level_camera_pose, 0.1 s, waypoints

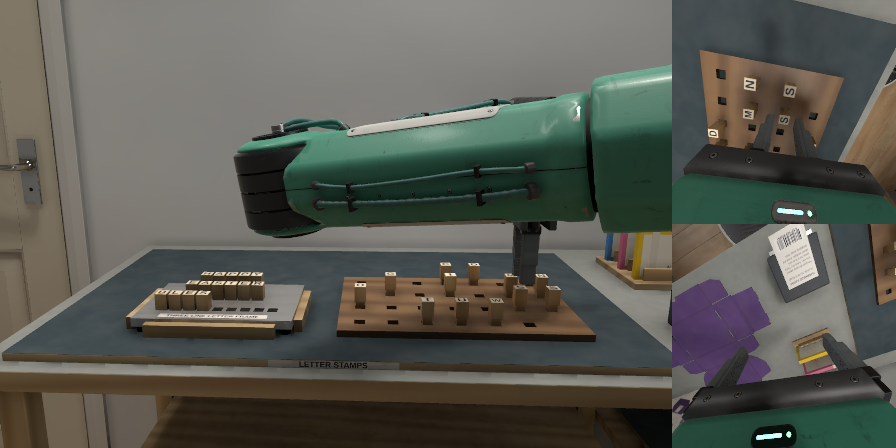R 620 74 780, 0 100 0, -95 0 30, 110. L 267 240 759, 1 100 0, -6 0 -100, 29. Base. Camera 320, 0 22 98, 100 1 0
R655518445500600500405500530110 L567560440501600500494500400029 B500500500

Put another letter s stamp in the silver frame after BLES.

L567566440501600500493500400029
